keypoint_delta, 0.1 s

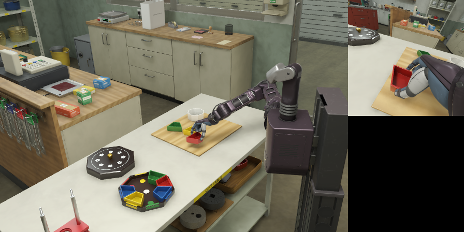R 70 937 1581, -38 88 -31, -68 -4 73, 36, tips 12 6 105, 12 72 105, 5 36 57, -8 34 51, -17 33 46. Base. Camera 1013, -2 46 89, 100 5 0

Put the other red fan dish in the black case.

R486476486490498508509499486t501518498i502481498m500500499r500500498l500500498
